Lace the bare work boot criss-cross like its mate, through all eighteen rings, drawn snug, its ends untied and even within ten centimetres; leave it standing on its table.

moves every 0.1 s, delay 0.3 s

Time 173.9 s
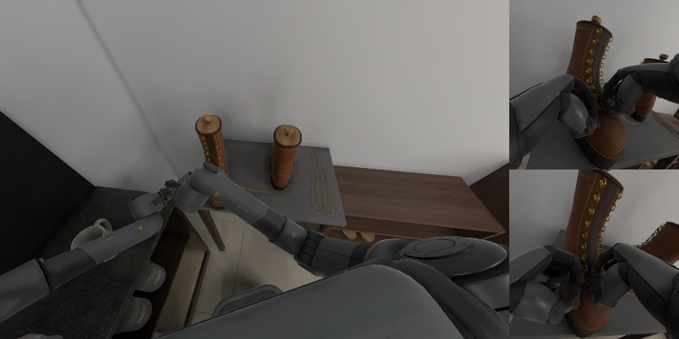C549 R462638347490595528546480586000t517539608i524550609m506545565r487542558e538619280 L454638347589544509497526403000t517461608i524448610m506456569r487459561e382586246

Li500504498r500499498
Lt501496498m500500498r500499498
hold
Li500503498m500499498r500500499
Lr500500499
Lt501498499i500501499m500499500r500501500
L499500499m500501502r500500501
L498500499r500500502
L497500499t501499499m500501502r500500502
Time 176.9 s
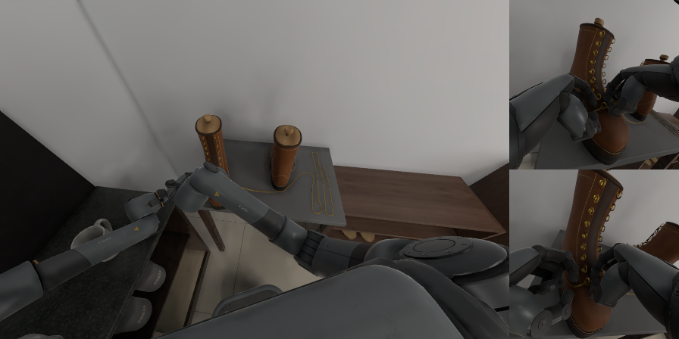C549 R463638348490595528546480586000t517539608i524550609m506545565r487542558e538619280 L452638346589544509497526403003t517467607i525440609m506456575r487459567e381585245

L497497496498488499500
L497496496497484500500
L497495496497482500500
L496496495497482500500
L495496496497484500500
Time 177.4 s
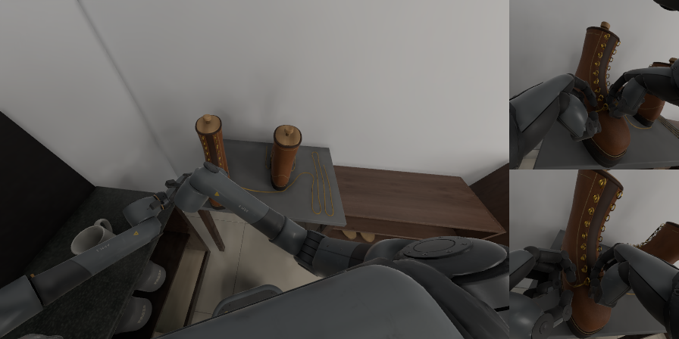C549 R463638348490595528546480586000t517539608i524550609m506545565r487542558e538619280 L450637346588543519509524403002t517467607i525441609m506456575r487459567e382590237

L496497498498487500500
L497499499499491500500
hold
hold
L501500501501502502500
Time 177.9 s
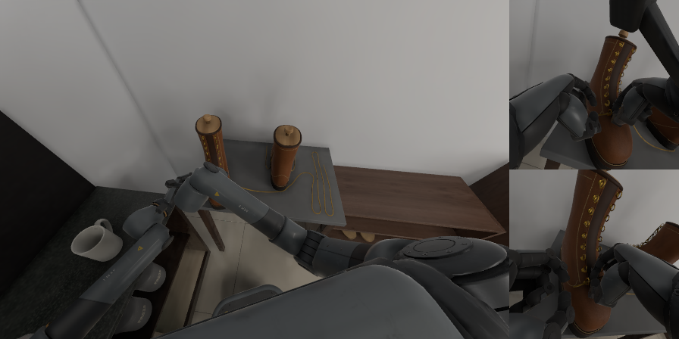C549 R463637348490595528546480586000t517539608i524550609m506545565r487542558e538619280 L448635344579545542537519409002t517467607i525441609m506456575r487459567e397609217

L502499501501504505500
L503499502502507508500
L505500503503510511500
L505500504503511513500
L505500504503512514500
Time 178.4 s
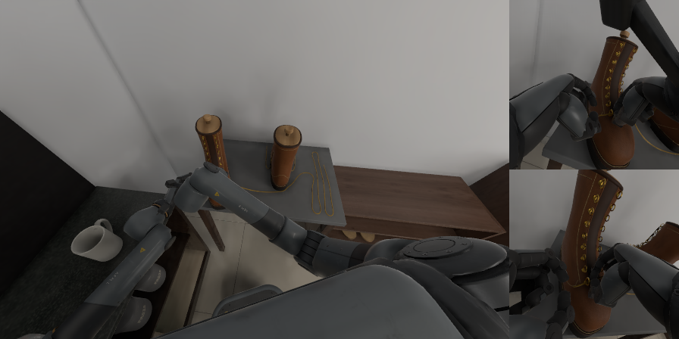C549 R463638348490595528546480586000t517539608i524550609m506545565r487542558e538619280 L448635344577548543537521410002t517467607i525441609m506456575r487459567e398610216

L505500503503513514500
L505500503503512513500
L506501503502510511500
L506503503502508509500
L506504502501505506500
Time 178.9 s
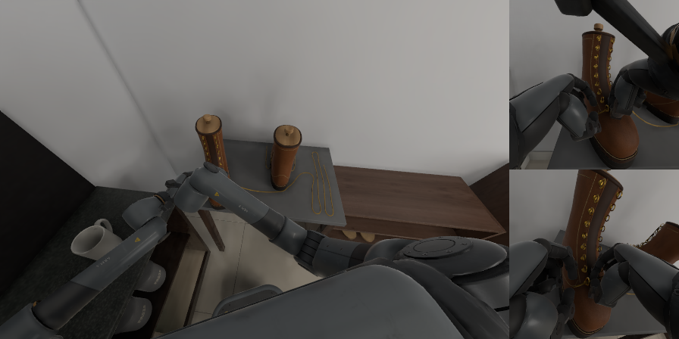C549 R463638348490595528546480586000t517539608i524550609m506545565r487542558e538619280 L450636346571564530511532406002t517467607i525441609m506456575r487459567e386598228

L505504502500503503500
L504503501
hold
hold
L500500500
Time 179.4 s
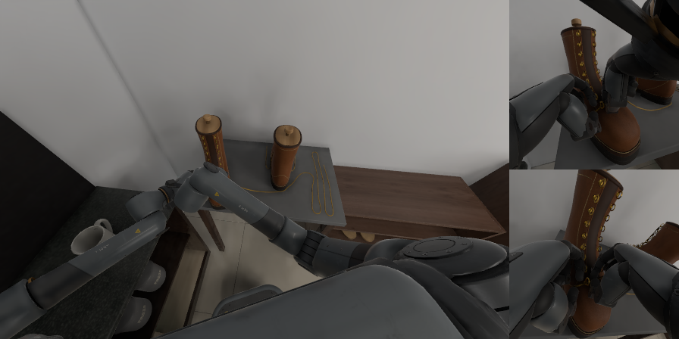C549 R463638348490595528546480586000t517539608i524550609m506545565r487542558e538619280 L453638347565573524494535407002t517467607i525441609m506456575r487459567e382591236

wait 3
L501501500
L502502501
L502502501
L502501501
L502501500t501499501
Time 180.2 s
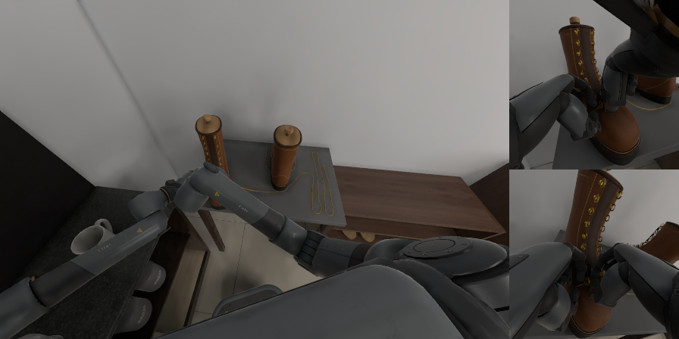C549 R463638348490595528546480586000t517539608i524550609m506545565r487542558e538619280 L454638347565572524494535407002t517467607i525441609m506456575r487459567e383591237

L500500500i500499501
L500499500
hold
hold
hold
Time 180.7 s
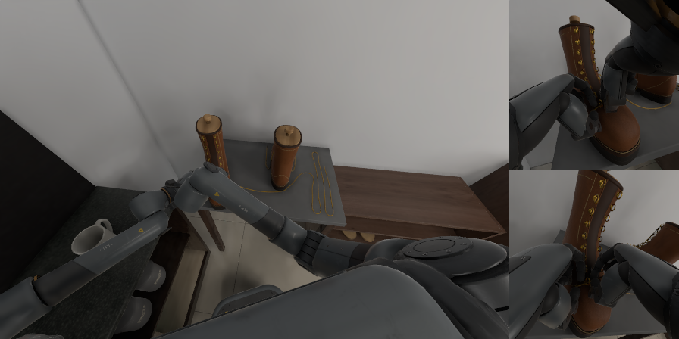C549 R463637348490595528546480586000t517539608i524550609m506545565r487542558e538619280 L454639348565572524494535407001t517466608i525441609m506456575r487459567e383592237

hold
L501500500i500500499
L502501500
Lt500496500i500505500
hold
Lt500496500
Lt500497500i500505500
Lt500497500i500505499
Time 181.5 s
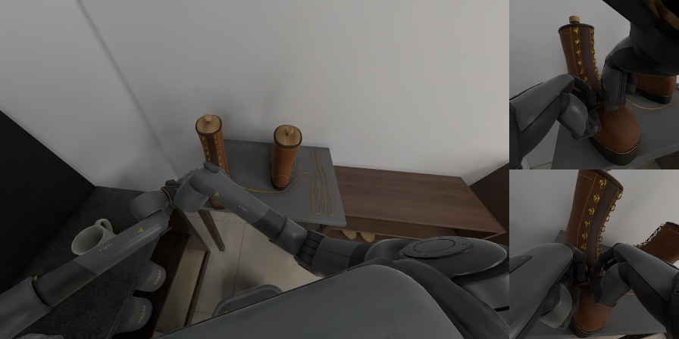C549 R463637348490595528546480586000t517539608i524550609m506545565r487542558e538619280 L454639348565572524494535407000t518465608i525443609m506456575r487459567e383592237

Lt500497500i500505499
Lt500496500i499505498
Li499505498
Lt500496500i500501499
Lt500495499
hold
Lt500495499
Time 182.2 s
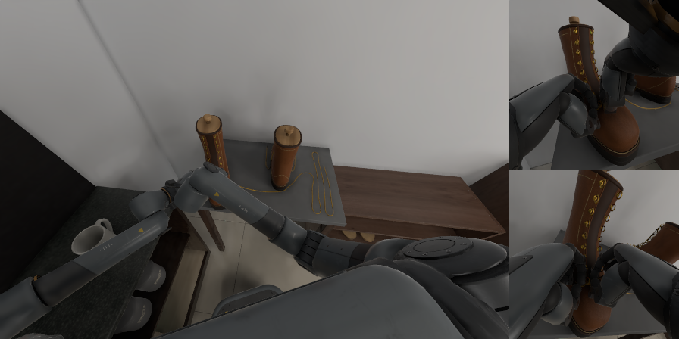C549 R463637348490595528546480586000t517539608i524550609m506545565r487542558e538619280 L454639348565572524494536407000t517461608i524448610m506456575r487459567e383592237

hold
Lt501499499i500503498
Lt501497498i500505497m500500497r500500497
Li500506497
Lm500500497r500500497
Lm500500497r500500497
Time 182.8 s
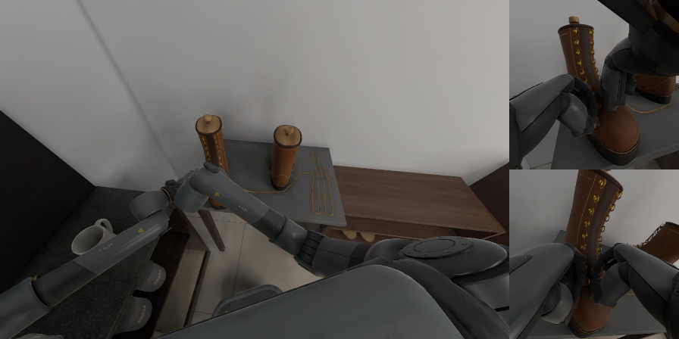C549 R463637348490595528546480586000t517539608i524550609m506545565r487542558e538619280 L454639348565572524494536407000t517459608i524447610m506456575r487459567e383592237

Lm500500497r500500497
Lm500500497r500500497
Lm500500497r500500497
Lm500500497
Lm500500497r500499498
hold
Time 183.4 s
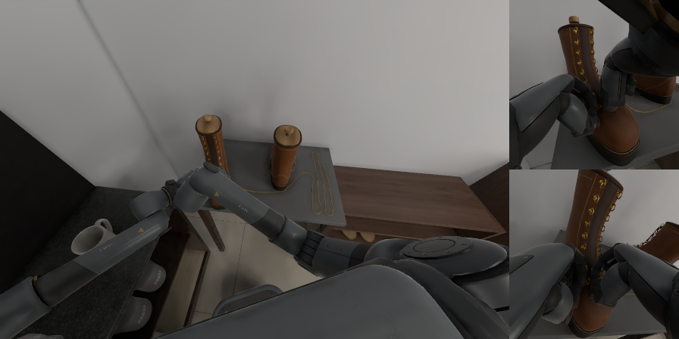C549 R463638348490595528546480586000t517539608i524550609m506545565r487542558e538619280 L454639348565572524494535407000t517460607i524449609m506456569r487459561e383592237

Lr500499499
L500501500
L498501499
L497501499
L496501499
L496501499
L496501499t501496498
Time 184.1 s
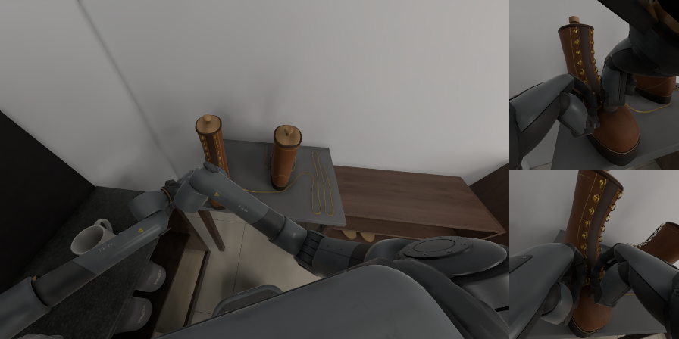C549 R462638348490595528546480586000t517539608i524550609m506545565r487542558e538619280 L454639347565572524494535407000t517460607i524448610m506456566r487458558e383591237

L497501499
hold
hold
R500500500
hold
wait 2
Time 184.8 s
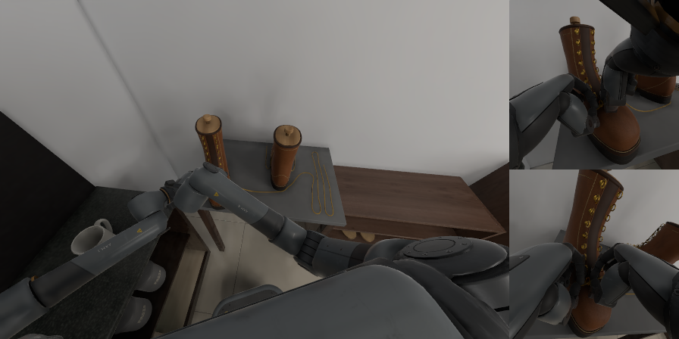C549 R462638347490595528546480586000t517538608i524549609m506545565r487542558e538619280 L454639347565572524494536407000t517459607i524448610m506456566r487458558e383591236

R500500500
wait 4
R500500500
hold
hold
hold
Ri500496497
Rt501502498i500500498m500499503r500499503
Rt501498499i501506499m500499507r500499505
Rt501496499i501508499m500499508r500499505
Rt501495500i501508500m500500506r500500506
Rm500500504r500499505
Rt500497501m500500502
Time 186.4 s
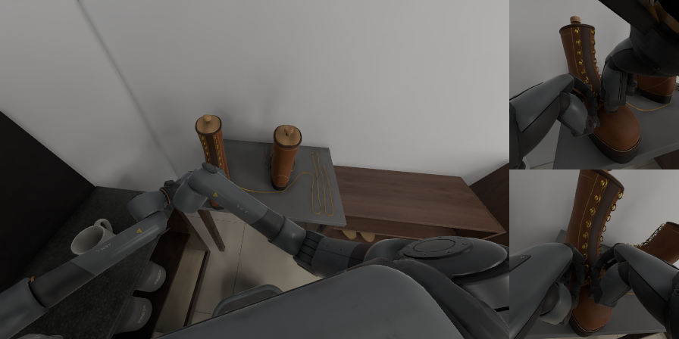C549 R462638347490595528546480586000t517539607i524551608m506544568r487541560e538619280 L453639347565572524494535407000t517459607i524448610m506456566r487458558e383591236

hold
R500500500
R501499501t501499500
R502497501
R502494499t501500500
R503490497t500498500i500501500 L498499500501500501500
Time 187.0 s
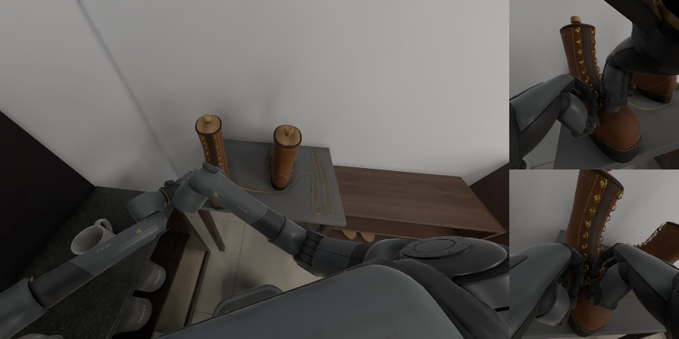C549 R462638347490595528546480586001t517533608i525559608m506543575r487540567e538619280 L453639347565573524494535407000t517459607i524448610m506456566r487458558e382591236

R506484496t500499500 L495497499504501502500
R510480495 L493493499507502503500
R514478496501500501500 L490488501510504505500
R515478497502501502500t500501500 L488483503513505506500
R512480499505502504500 L487479505515505507500
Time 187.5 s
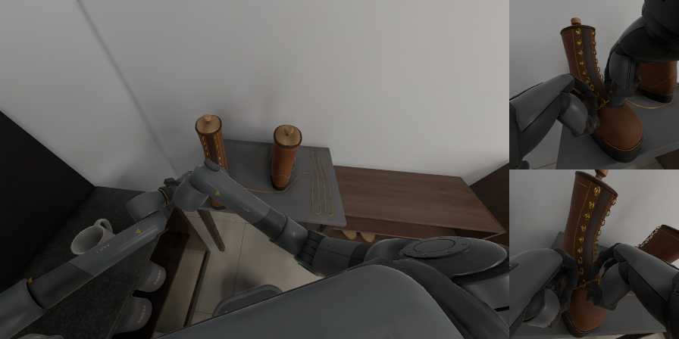C549 R464633346490595528546480586003t518532608i525559608m506543575r487540567e539619280 L452638347564573525493538408000t517459607i524448610m506456566r487458558e382591235

R506482500509502507500 L489477506516505507500
R501484501512502510500 L490475506516506507500
R497485502513502512500 L491474507516506507500
R496485503513501513500 L493473508516505507500
R495484503514500513500e512501499 L494472508517505508500
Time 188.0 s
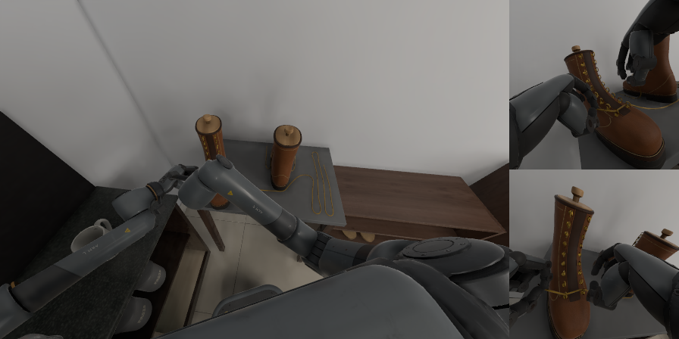C549 R469622345484592536549476584002t518533608i525560608m506543575r487540567e544620279 L446629349558572538480558421000t517459607i524448610m506456566r487458558e381588233

R495484503514500514500 L495471507517506508500
R495485504513499514500 L495470508516506507500
R496485504512498514500 L495469508516506507500
R496484504512497514500 L495469508516505507500
R495485504512496514500 L496467508516505507500
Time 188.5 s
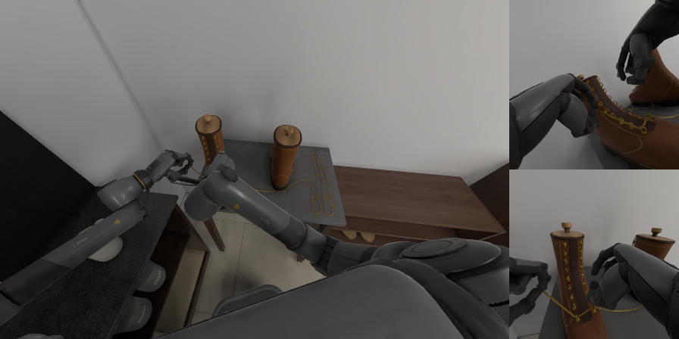C549 R467612348465573558558469575002t518533608i525560608m506543575r487540567e549621277 L442613354553565554463575445000t517460607i524448610m506456566r487458558e379586234

R495484504511495515500 L497466508516506508500
R495484504511494515500 L497465508516506508500
R495484505510493514500 L498464508516506507500
R495484505509492514500 L498462508516506507500
R495483506509492514500 L499460507516505507500
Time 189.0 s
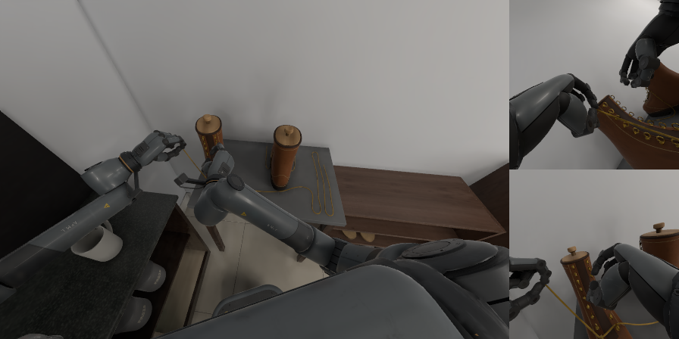C549 R463603351444547569562468572002t518533608i525560608m506543575r487540567e555621276 L439595359551554567448581474000t517460607i524448610m506456566r487458558e378582238

R495483506509491514500 L499458506516505507500
R494483506508489514500 L501458505516505507500
R494483507506488514500 L501457505515505507500
R494482507505487513500 L502457504514505506500
R494482507505487512500 L501461503512505506500
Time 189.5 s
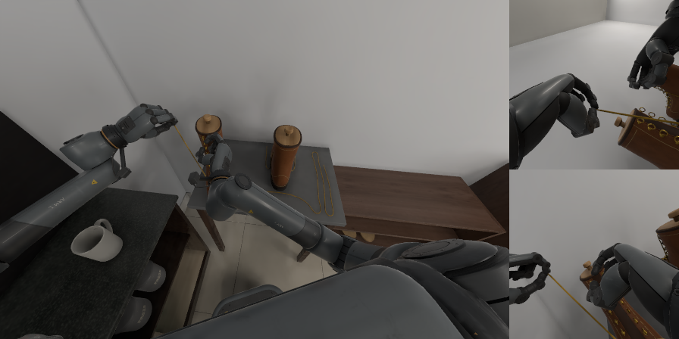C549 R459593354426517565559472575002t518533608i525560608m506543575r487540567e561620277 L438573363552539576436576505000t517460607i524448610m506456566r487458558e378576245

R494482507505486511500 L501469502510504505500
R494482507503486511500 L501480502507502503500
R495484506502487509500 L500489501
R496488505502490506500 L500495500501500500500
R497492503501493504500
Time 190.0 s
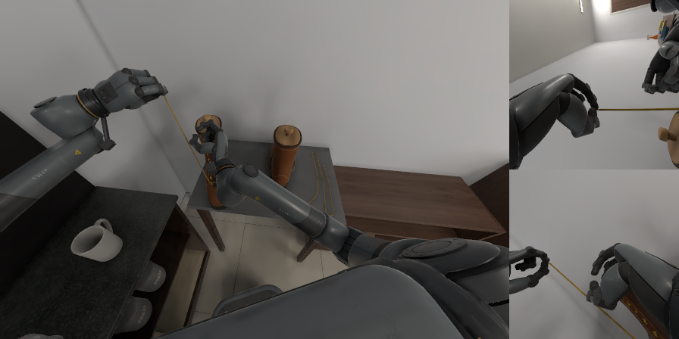C549 R455582357411491546546476585002t518533608i525560608m506543575r487540567e565617282 L439552365556526579429564529000t517460607i524448610m506456566r487458558e378569252

R499496501
hold
R500500500
hold
hold
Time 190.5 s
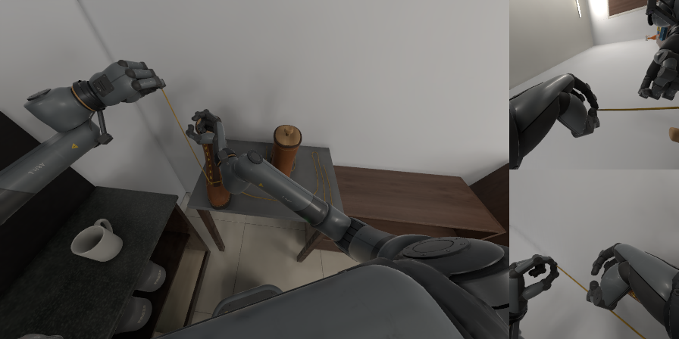C549 R453576359407480531535479591002t518533608i525560608m506543575r487540567e566615286 L439549365556524580429563531000t517460607i524448610m506456566r487458558e378568253

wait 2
R495498501
R489497502
R483497504
R480496505500500501500
R481495505
R484496504
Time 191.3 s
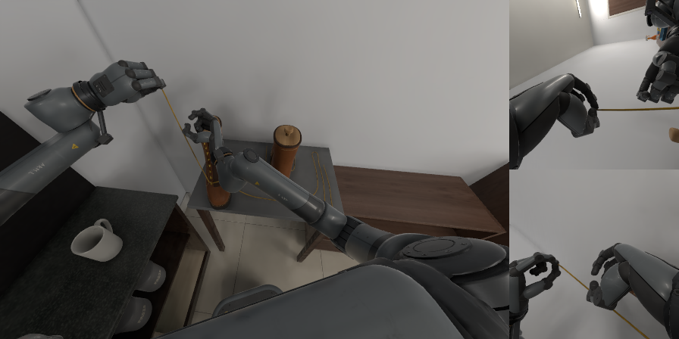C549 R450575360407480531535479591002t518533608i525560608m506543575r487540567e564615288 L439549365556524580429563531000t517460607i524448610m506456566r487458558e378569253

R489498503
R494499502
R498500501
hold
hold
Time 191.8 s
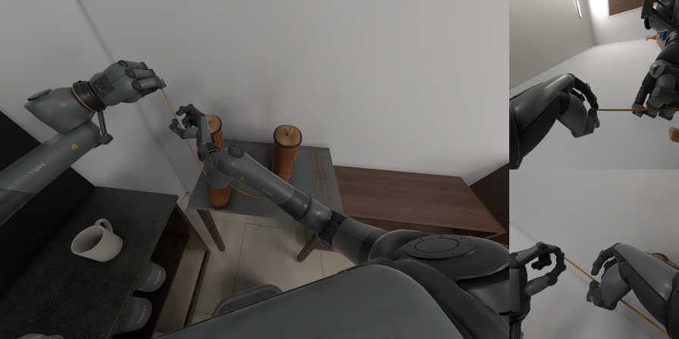C549 R442573363407479531535479591002t518533608i525560608m506543575r487540567e555614291 L439549365556524580429563531000t517460607i524448610m506456566r487458558e378569253

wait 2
Rt500503500i500498500
Rt500505500i500496500
Ri500496500
Rt500504500i500496500
Rt500503500i500496500
Rt500503500i500496500
Rt500504500i500495500
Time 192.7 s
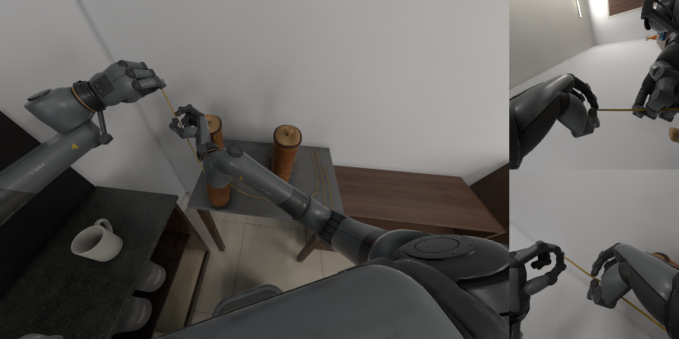C549 R441573363407479531535479591000t518537608i525557609m506543575r487540567e554614292 L439549365556524580429563531000t517460607i524448610m506456566r487458558e378569253

Rt500504499i500495499
Rt500505499i500494499
Rt500503498i500497498m500500499r500500499
Rt500506496i499495496m500500497r500500497
Rt500507496i499494496
Rm500500497r500500497
Rm500500497r500500497
Rm500500497r500500497
R500499500m500500497r500500497
R500498500m500500497r500500497
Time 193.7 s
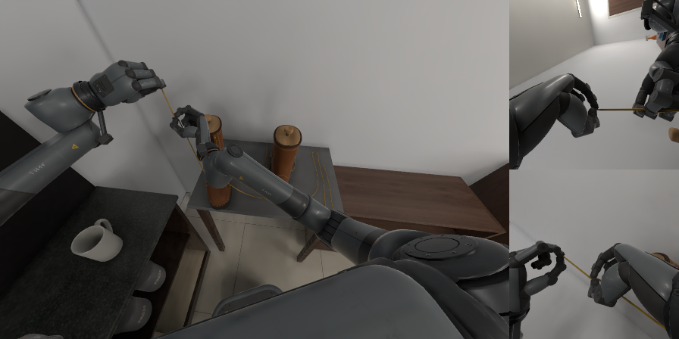C549 R441573363407479531535479591000t517539608i524552609m506544572r487540564e554614292 L439549365556524580429563531000t517460607i524448610m506456566r487458558e378569253

R500497500m500500497r500501498
Rm500500497
R500498500m500501498r500501499
Rr500501499
Rr500501499
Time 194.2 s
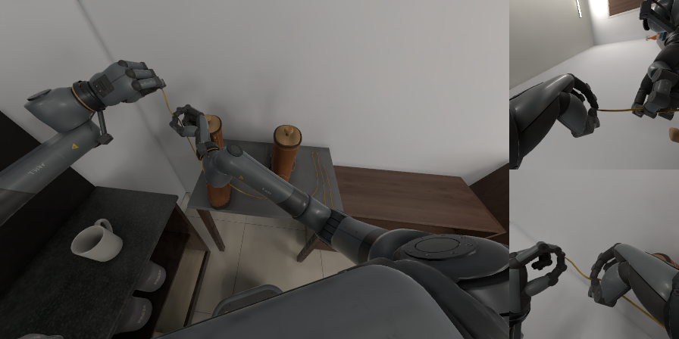C549 R441572363407479531535479591000t517540608i524551609m506544567r487540559e554613292 L439549365556524580429563531000t517460607i524448610m506456566r487458558e378569253

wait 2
L498501497502500499500
R500499500 L495502492505500497500
R500497499 L492503487509501494500t501499499i500502497m500500502r500500502
R500495499 L489504485511501493500t500504500i500496499m500500506r500501505
R500496500 L491503487509500494500t501508500i501492499m500500509r500501505
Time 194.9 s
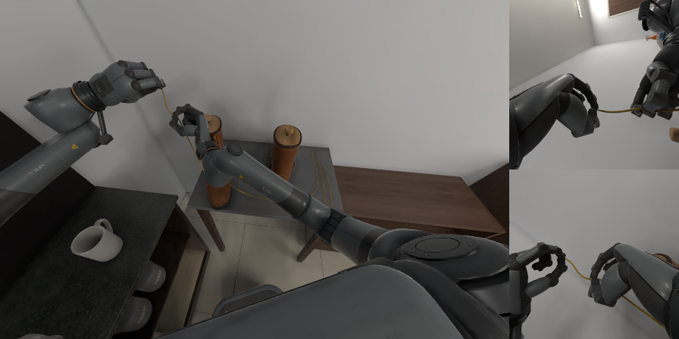C549 R441572363407479531535479591000t517540608i524551609m506545565r487542558e554613292 L439549365556523580429563532000t517460607i524448610m506456566r487458558e378569253

R500496500 L494502491506500495500t501508501i501491500m500500507r500500506
R501497500 L496500495r500501504
R501498500 L497500496t500502500i500498500
R500498501502498499500 L495499492500500501500
R499498502505496497500 L493501488499499502500
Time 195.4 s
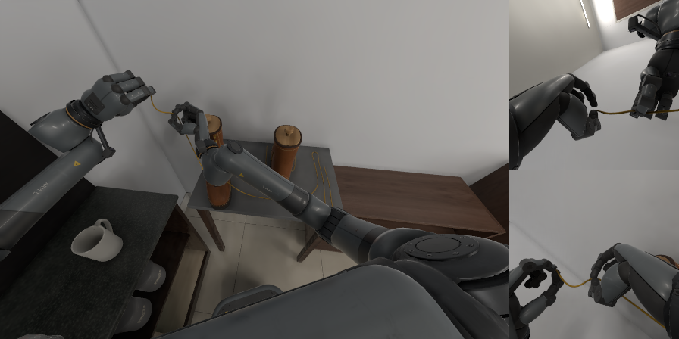C549 R441570363407479531535479591000t517540608i524551609m506545565r487542558e555612294 L434550358558504582436564542001t518466607i525441609m506456574r487459564e379579247

R499497503508494496500 L495508490496499505500
R499496504511492495500 L499516496493499508500
R499496506513490494500 L504524503490498511500
R499496507514490493500 L508529509488497513500
R499495507515490493500 L508527510489498512500
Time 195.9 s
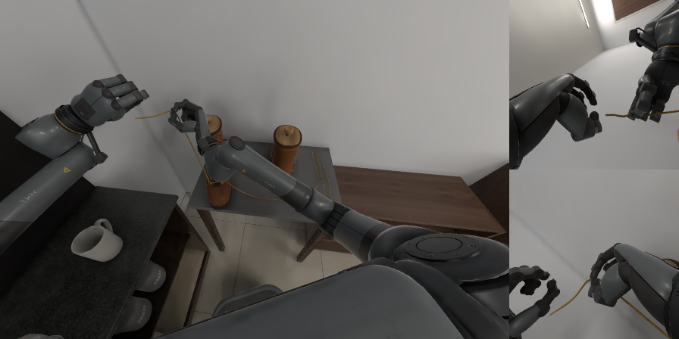C549 R441569364405481524529471591000t517540608i524551609m506545565r487542558e557610297 L432551354557508582434563540004t518468607i525439609m506456575r487460566e377577242

R498495506515490493500 L506521508491499510500
R498495506514489493500 L503514505495499506500
R498495506514489493500 L501506503498499503500
R498496506514490493500 L501502501499500501500
R498495506514490493500e486495507
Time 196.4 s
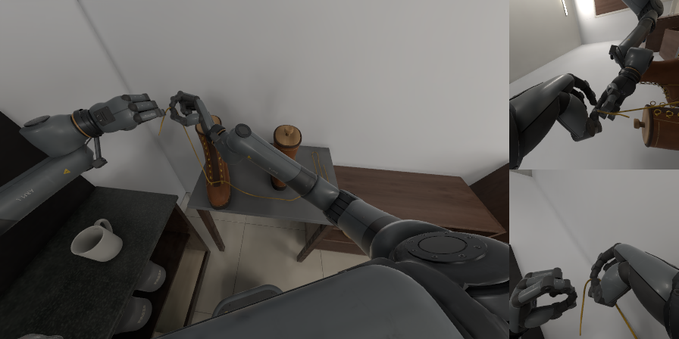C549 R440567366401490502507445584000t517540608i524551609m506545565r487542558e560605302 L434566357549534580420554526004t518468607i525439609m506456575r487460566e375569243

R498494506514490493500e487489512
R498494505514490494500
R498495504513490494500
R498496504511492494500
R499497503507495496500
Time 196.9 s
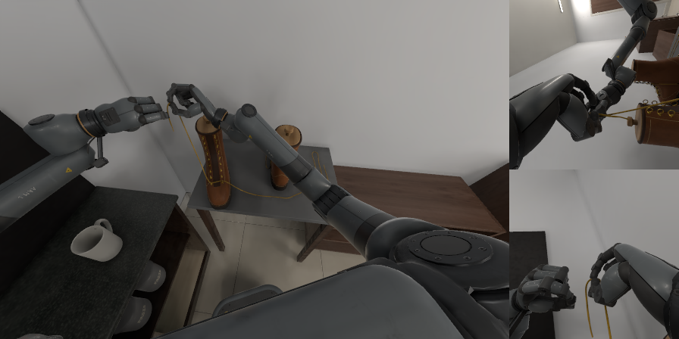C549 R438564369402505481483426565000t517540608i524551609m506545565r487542558e552602305 L435567358548537580419552525004t518468607i525439609m506456575r487460566e375568244

R500498502504497498500
hold
hold
hold
hold
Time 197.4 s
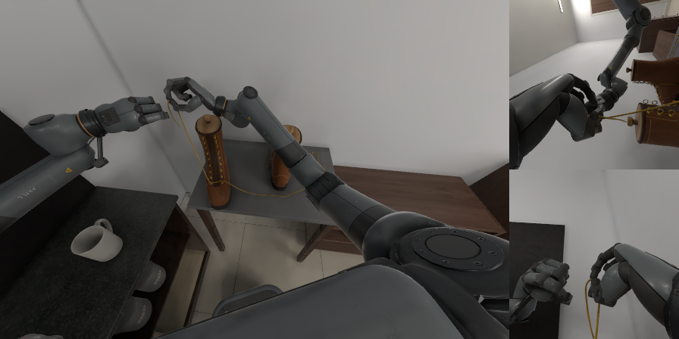C549 R438562370406517471470418549000t517540608i524551609m506545565r487542558e547596311 L435567358548537580419552525004t518468607i525439609m506456575r487460566e375568243

hold
hold
hold
hold
hold
